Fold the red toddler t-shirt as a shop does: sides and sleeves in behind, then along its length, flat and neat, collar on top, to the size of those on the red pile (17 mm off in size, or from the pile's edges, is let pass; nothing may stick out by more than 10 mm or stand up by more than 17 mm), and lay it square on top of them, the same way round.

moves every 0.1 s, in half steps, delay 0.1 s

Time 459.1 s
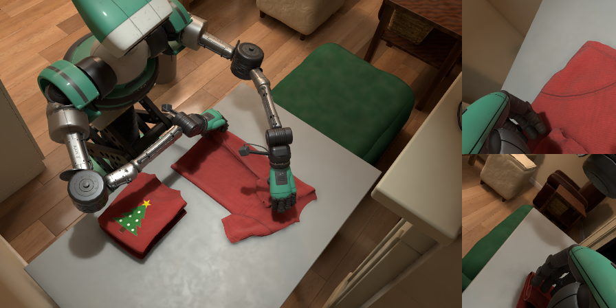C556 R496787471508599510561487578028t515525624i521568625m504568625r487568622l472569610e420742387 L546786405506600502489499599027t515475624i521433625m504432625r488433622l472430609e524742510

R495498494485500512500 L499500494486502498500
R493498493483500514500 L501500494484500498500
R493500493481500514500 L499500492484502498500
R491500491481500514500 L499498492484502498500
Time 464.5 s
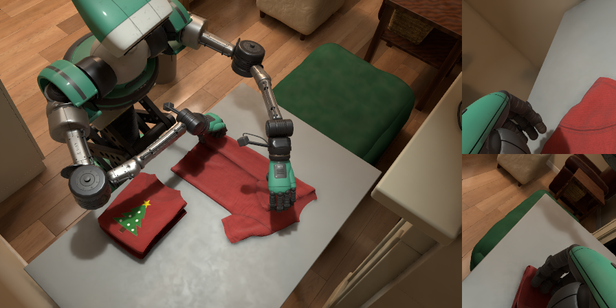C556 R494788465500600500559500580027t515526624i521568625m504568625r487568622l472570610e421739387 L543773398507599486498514599025t515474624i521433625m504433625r488433622l472430609e525739510

R498504500
R498504500
R500504502
R500506502
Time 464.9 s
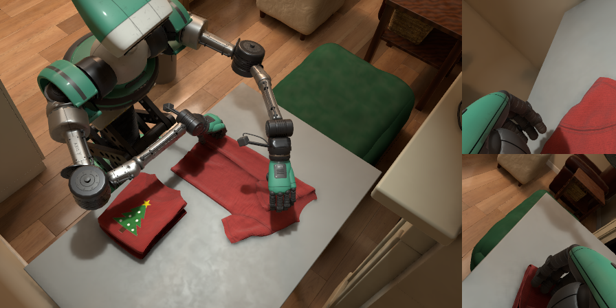C556 R494789465500600500559500580027t515526624i521568625m504568625r487568622l472570610e421740387 L543773398507599486498514599025t515474624i521433625m504433625r488433622l472430609e525739510

hold
R500504500
hold
Rt500501500
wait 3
R504504504500502500500
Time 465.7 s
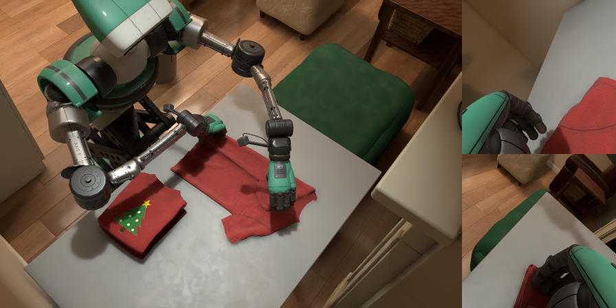C556 R494789466500600500559500580026t515526624i521567625m504568625r487568622l472570610e421740387 L543773398507599486498514599025t515474624i521433625m504433625r488433622l472430609e525739510

R509504507
R511502509500504500500
R511502511
R513504511500504500500
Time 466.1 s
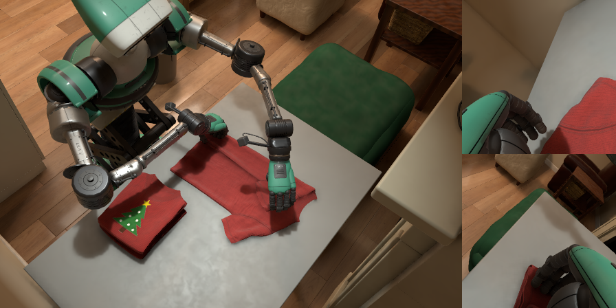C556 R495789467500600500561500579026t515526624i521567625m504567625r487568622l472570610e423740388 L543773398507599486498514599025t515474624i521433625m504433625r488433622l472430609e525739510

R513504511500504500500i500501501
R513502511500504500500
R513504513500504500500
R513504511
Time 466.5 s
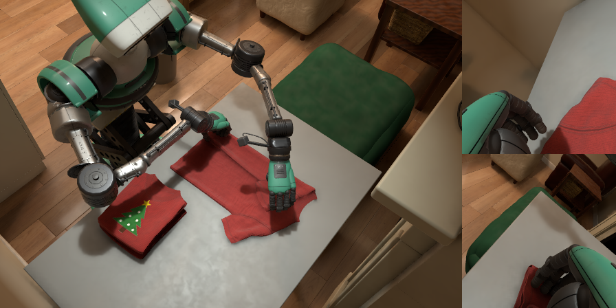C556 R498789470500600500563500577026t515526625i521566626m504567625r487568622l472570610e426740389 L543773398507599486498514599025t515474624i521433625m504433625r488433622l472430609e525739510

R511504509500502500500
R511502509500502500500i500502500m500501501
R509502507
R504504504500502500500t500502499i500503500
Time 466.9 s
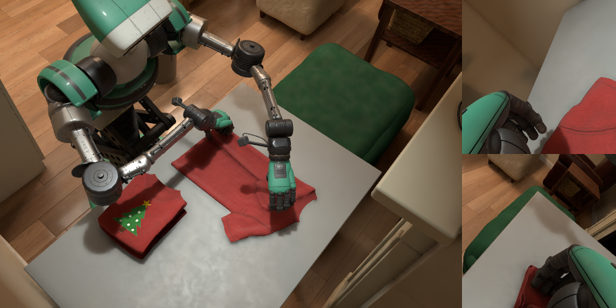C556 R500789471500600500564500577026t515526625i521567625m504567625r487568622l472570610e428740390 L543773398507599486498514599025t515474624i521433625m504433625r488433622l472430609e525739510

hold
hold
hold
R500486500 L507492509502498500500
R500470500t499500501 L512484519504498502500
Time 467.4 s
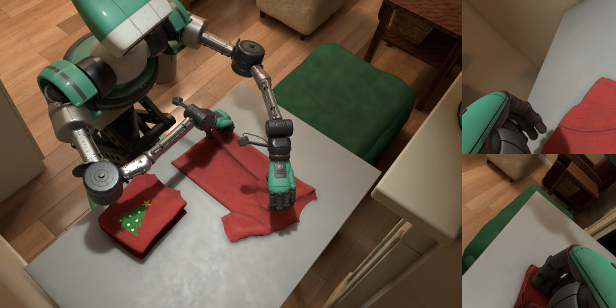C556 R500789471500600500565500576025t515527624i521567625m504567625r487568622l472570610e428740390 L543773398507599486498514599025t515474624i521433625m504433625r488433622l472430609e525739510

R500460502m500501500 L515478527504498502500
R498462500t500499501i500499500 L513480529504498502500
R496462496m500500499 L511480529504498502500
R493466489 L511480531506498501500
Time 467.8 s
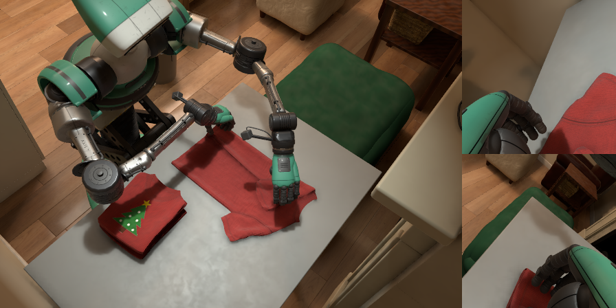C556 R500782471500600500565500576026t515527625i521568626m504568626r487568622l472570610e428737390 L546769403507599489496511599025t515474624i521433625m504433625r488433622l472430609e527737514

R486466481i500499500 L511478531506498501500
R479466472 L514478535506496501500
R472464465 L512478537506496501500e511482525
R467466457e451484477 L510480539506496501500
